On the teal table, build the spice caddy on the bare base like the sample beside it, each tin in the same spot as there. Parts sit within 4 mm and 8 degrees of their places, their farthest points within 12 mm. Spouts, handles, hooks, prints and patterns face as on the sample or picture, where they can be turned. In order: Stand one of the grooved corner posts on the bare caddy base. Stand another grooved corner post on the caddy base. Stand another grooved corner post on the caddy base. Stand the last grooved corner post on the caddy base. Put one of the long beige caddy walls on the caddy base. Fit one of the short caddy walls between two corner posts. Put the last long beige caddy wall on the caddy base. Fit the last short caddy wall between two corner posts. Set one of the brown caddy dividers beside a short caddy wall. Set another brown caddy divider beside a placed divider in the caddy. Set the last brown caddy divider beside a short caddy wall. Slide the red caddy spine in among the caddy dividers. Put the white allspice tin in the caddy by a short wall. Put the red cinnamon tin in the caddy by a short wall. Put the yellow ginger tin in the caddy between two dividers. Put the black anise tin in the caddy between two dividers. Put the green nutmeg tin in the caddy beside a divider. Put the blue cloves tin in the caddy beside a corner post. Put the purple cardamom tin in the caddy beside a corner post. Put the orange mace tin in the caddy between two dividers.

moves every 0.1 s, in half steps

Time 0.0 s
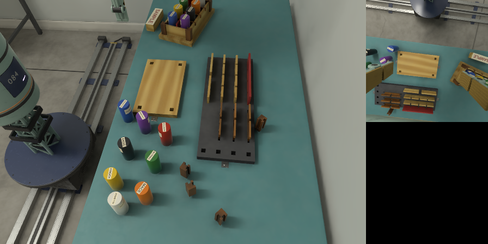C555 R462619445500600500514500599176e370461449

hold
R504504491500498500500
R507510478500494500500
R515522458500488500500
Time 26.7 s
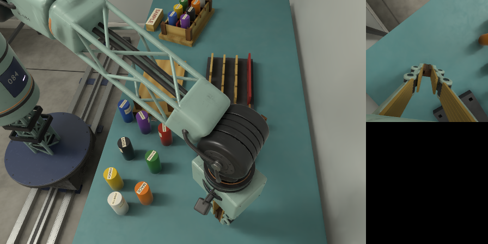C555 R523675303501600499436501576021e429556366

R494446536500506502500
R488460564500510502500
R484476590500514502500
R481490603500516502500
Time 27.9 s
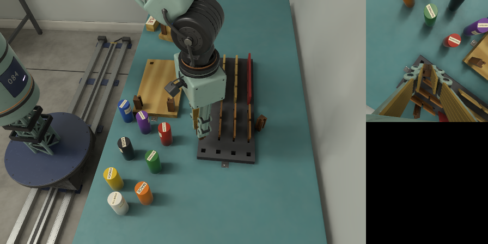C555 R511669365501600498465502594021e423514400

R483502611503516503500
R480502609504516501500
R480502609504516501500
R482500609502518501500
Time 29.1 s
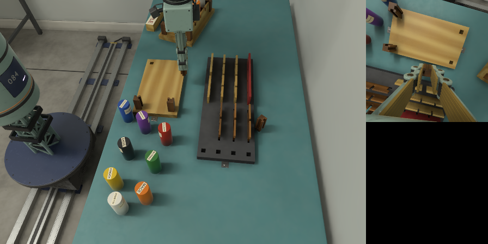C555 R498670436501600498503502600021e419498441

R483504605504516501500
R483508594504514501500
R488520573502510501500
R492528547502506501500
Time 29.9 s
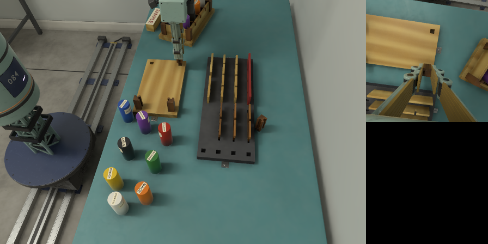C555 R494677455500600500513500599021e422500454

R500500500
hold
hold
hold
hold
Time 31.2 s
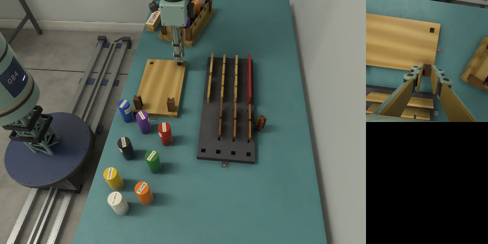C555 R495681456500600500513500599021e424502454

R500526500
R500528500
R500526500
R500528500
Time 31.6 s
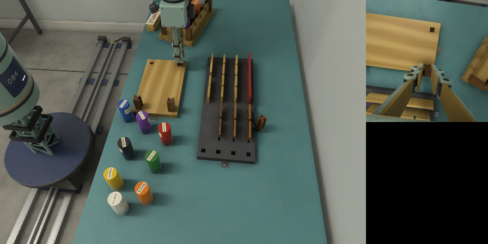C555 R495682456500600499513501599021e424503455

R500532500
R500534500
R500536498
hold
R500538498
hold
R500540500
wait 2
R500528498
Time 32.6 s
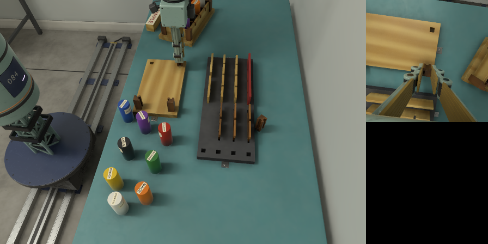C555 R495682456500600499513501599021e425503455

R500516498
R500510498
R500504498
R500502498
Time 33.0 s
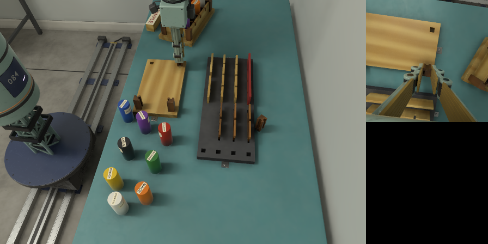C555 R495682456500600500513500599021e424503455

R500498500500500500516
hold
hold
hold
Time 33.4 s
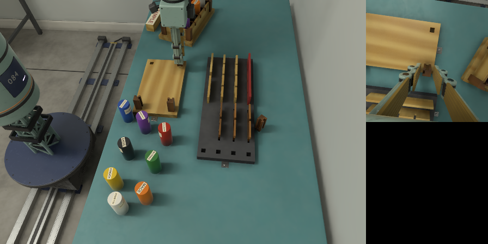C555 R494682456500600499513501599038e424502454

hold
hold
R500486500
R500468498
R501446498
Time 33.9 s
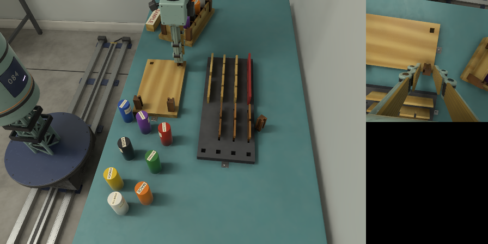C555 R494678455500600499513501599038e422500454

R505438495
R521446477500506500500
R538462452500512502496
R558486431500518502500
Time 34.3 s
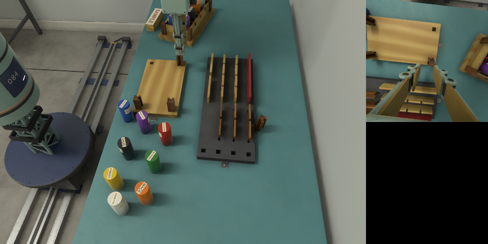C555 R499667450500600499517501598038e418496451

R569500418500520502500
R574506413500522500500
R574510411500522498500
R574510413499522496500
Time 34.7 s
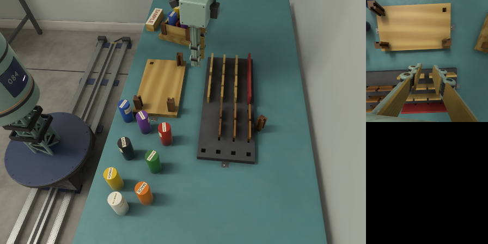C555 R514667433498600500532500595033e426505440

R574512413497522497500
R574512411497524497500
R574512413497524497500
R574512411499522496500
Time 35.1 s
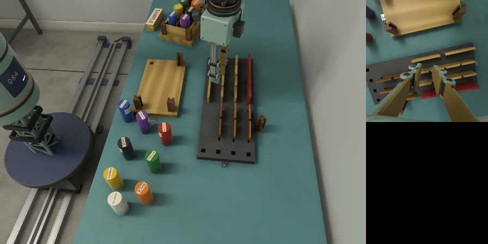C555 R530669414498600501548500588033e434519430

R574512413497522497500
R574512411497522497500
R574514413497522497500
R574514413497522495500
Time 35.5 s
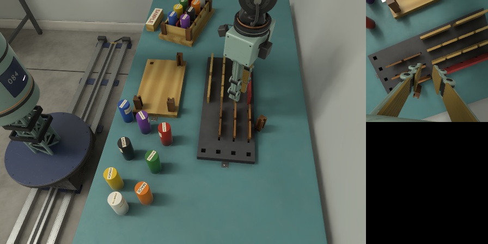C555 R545671396497600501561501579033e443537419

R571512416497522495500
R563510428497518495500
R552510441499514496500
R538508458499510496500
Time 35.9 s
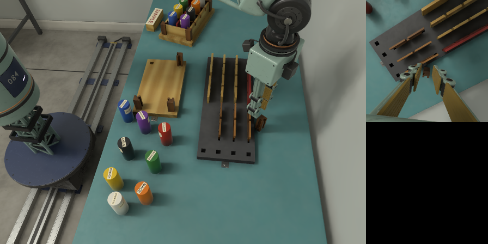C555 R558672381498600501571501570033e450558410

R526508471497508497500
R514504489
hold
hold
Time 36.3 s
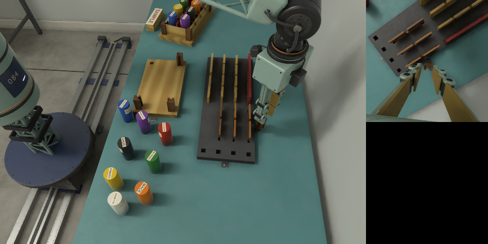C555 R562673377499600500574501567033e451565408

R500510502500498498500
R500522502500496498500
R502536501
R500542502500496500500
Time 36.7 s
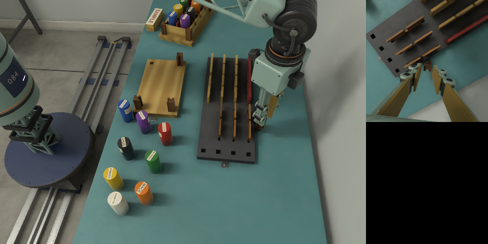C555 R562677377500600500573500569033e451565409

R500536502
R500524500
hold
hold
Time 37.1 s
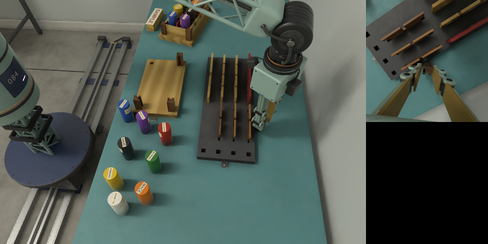C555 R562683377499600500572500570033e452568409

hold
R500500502500500498478
hold
hold
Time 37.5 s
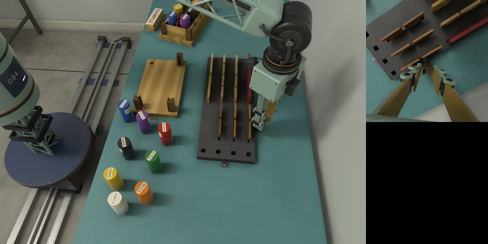C555 R562683377500600500572500570033e452567409

hold
hold
hold
hold
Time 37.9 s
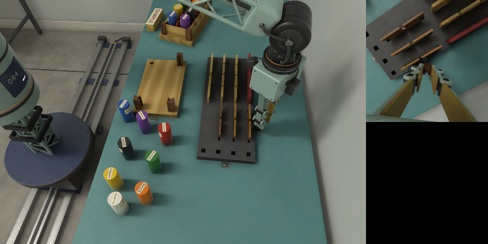C555 R562682377500600500572500570021e452567409

hold
hold
hold
R500484500
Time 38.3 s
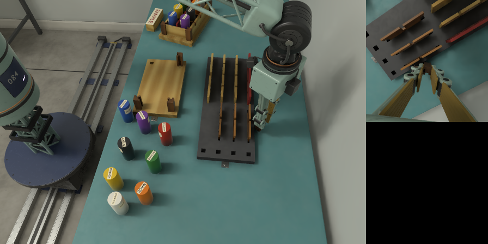C555 R562682377500600500572500570021e452567409

R500466500
R497438503
R490426509500498502500
R469430526500494502500
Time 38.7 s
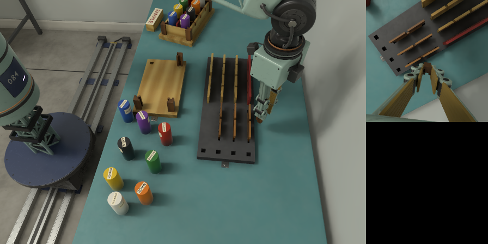C555 R560669379501600500571500570021e450559410

R452448542500490502500
R434464559500488502500
R423476567500486502500
R416490573501482504500
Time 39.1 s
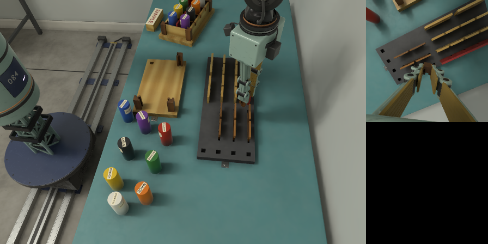C555 R546663391502600499564499577021e441533416

R415496575501482504500
R415502575501482506500
R413504576501482506500
R413506576501482506500
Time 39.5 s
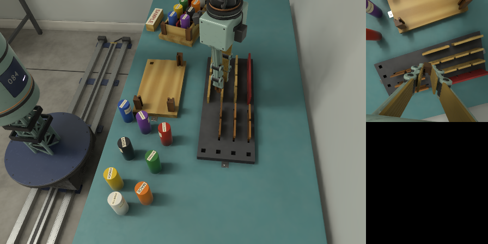C555 R527664407502600499553500585021e431514426

R413508576501482506500
R413508576503482503500
R415508575503482503500
R415506575503482503500
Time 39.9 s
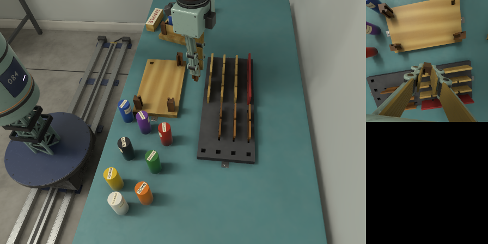C555 R508665423502600499541500591021e422501435

R415508577501484506500
R413508576501484506500
R415508575501482506500
R413508576503482503500
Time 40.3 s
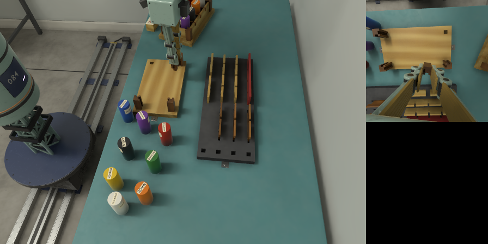C555 R489667439502600499529501596021e414492444

R415508577503482503500
R417510575503482503500
R420512572501482506500
R434520559501486506500
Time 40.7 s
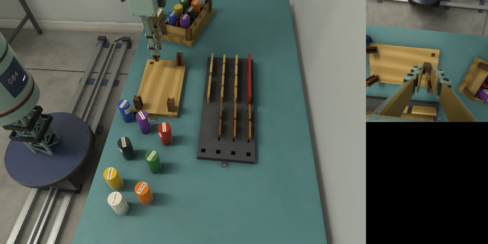C555 R471669455502600499516501599021e407486453

R453528544503490503500
R475534524
R492532508
R500522500
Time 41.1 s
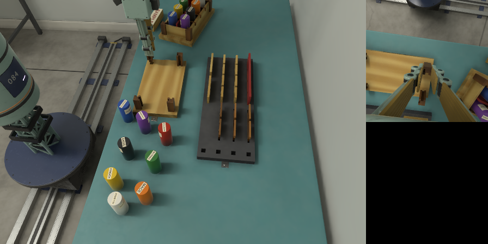C555 R466676459500600500513500599021e409487457

hold
R500500500500500500500
hold
hold
R500502500
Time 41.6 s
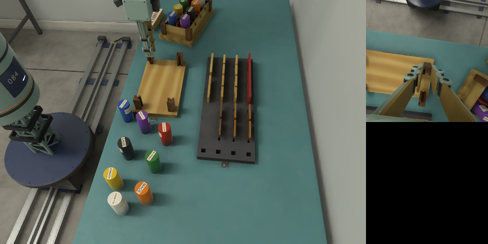C555 R466676459500600500513500599021e410488457

hold
R500506500
R500512500
R500518500
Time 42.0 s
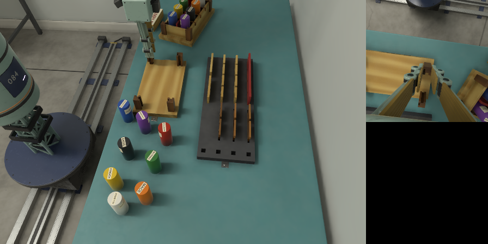C555 R466678459500600500513500599021e411489457

R500518500
R500518500
R500524500
R500526500
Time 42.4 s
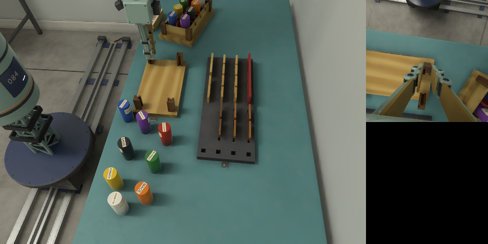C555 R466680459500600500513500599021e412490457

R500528500
R500528500
R500526500
R500526500500500498500
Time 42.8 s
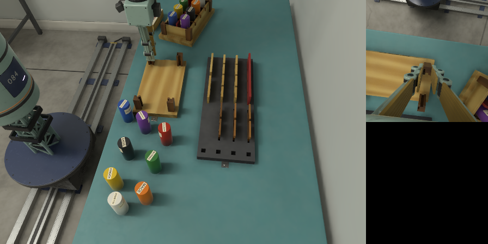C555 R466681459500600500513500599021e414491457

R500530500
R500532500
R500534500
R500536500
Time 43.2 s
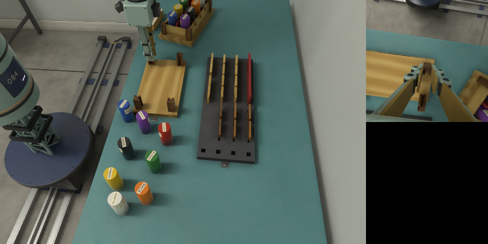C555 R466681459501600501513499599021e414491457

R500538500
hold
hold
R500540500
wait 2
R500528500
R500516500498500500500
R500508500
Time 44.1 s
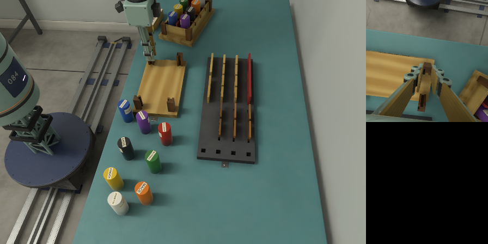C555 R466681459501600501513499599021e413491457

R500504500
R500500500
R500498500498500500517
hold
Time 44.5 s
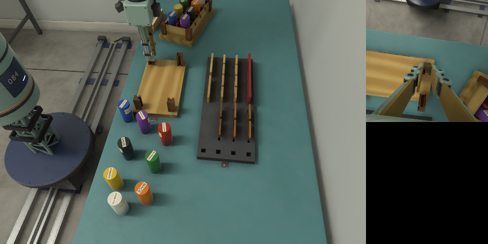C555 R466681459501600500513500599021e413491457

hold
hold
hold
hold
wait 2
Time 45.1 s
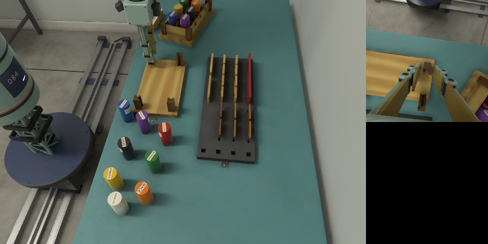C555 R466681459500600499513500599038e413491457

R500486500
R500468500
R500452500
R504448499500502500500
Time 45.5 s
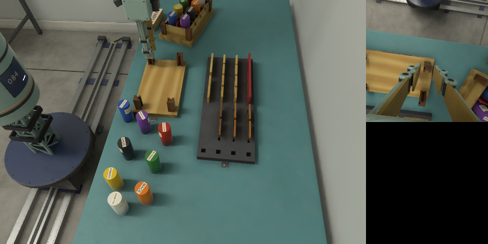C555 R466675459501600499513500599038e409487457

R519458494500512502500
R536472486500524502489
R550494478500532502500
R556502477500536500500
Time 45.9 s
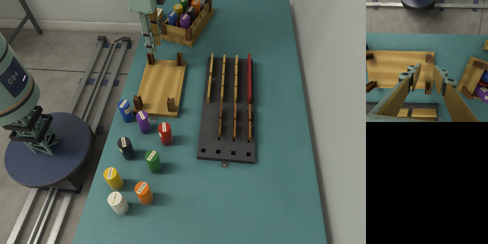C555 R473668457500600500528500596037e407486455

R558508476500538500500
R560508476500538498500
R558510476500538498500
R558510476499538496500
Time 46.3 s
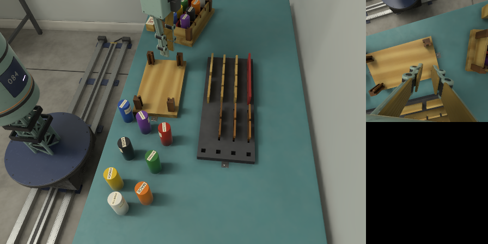C555 R486670452498600500554501584027e414492452

R558510476499538496500
R558508474499538496500
R560508474500538498500
R558508476500538498500
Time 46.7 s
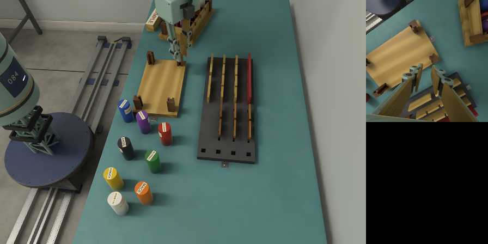C555 R498672446499600500576501566027e421499448

R558508476499538496500
R558510476497538497500
R558508476500538498500
R558510476500538498500
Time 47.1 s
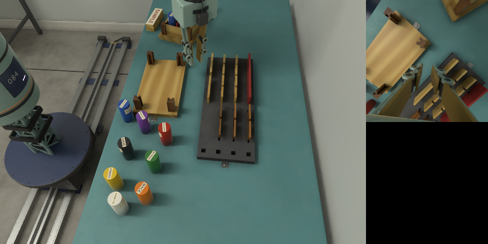C555 R511673442498600500591501541027e427507446

R558508474499538496500
R558508476499538496500
R558508476499538496500
R558510476500538498500
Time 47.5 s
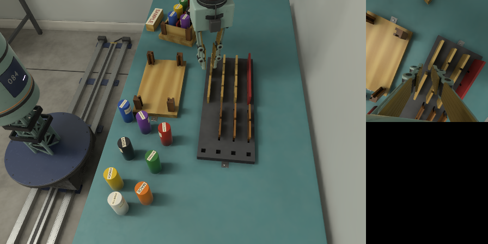C555 R523675436499600500599501513027e433515442

R554508477500534498500
R548508479499530496500
R534506486499524496500
R523504493499516496500
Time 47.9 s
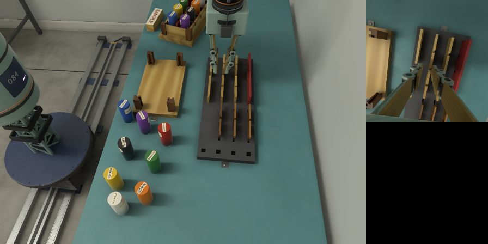C555 R533676432498600501600502490027e439523440

R511502495
hold
hold
hold
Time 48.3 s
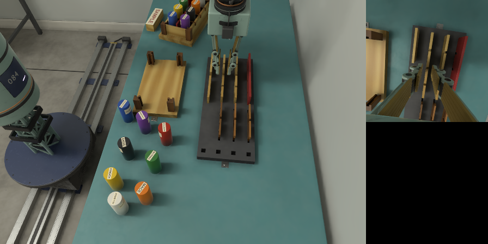C555 R535677431500600500599500487027e439524440

R500510502
R502522501
R502536501
R500540500
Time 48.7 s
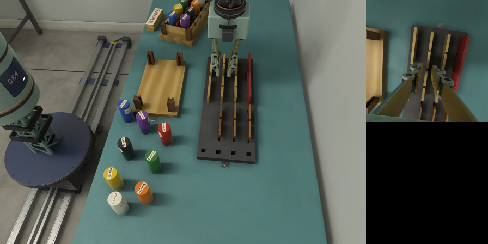C555 R535681432500600500599500488027e441526440

R500532500
R500520500
R500510500
hold
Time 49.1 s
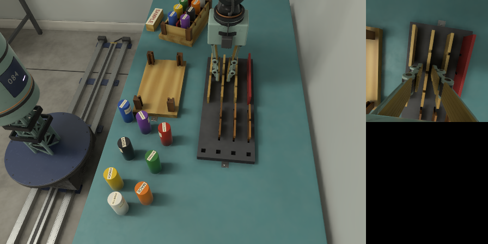C555 R535686432500600500599500488027e442529440

hold
R500498500500500500473
hold
hold
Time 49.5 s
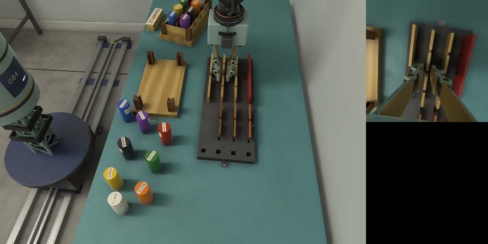C555 R535686432500600500599500488014e442529440

hold
hold
hold
hold
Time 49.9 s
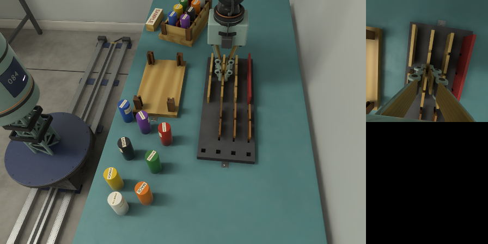C555 R535686432500600500599500488007e442529440

hold
hold
hold
R500486500
R500470500
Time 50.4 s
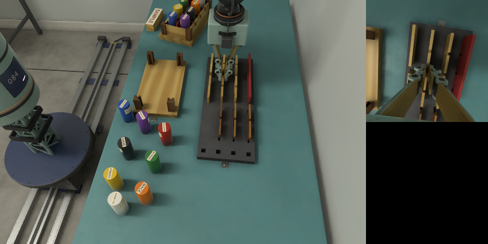C555 R535685432500600500599500488006e442528440

R494448499
R485436499
R455434500
R424446501
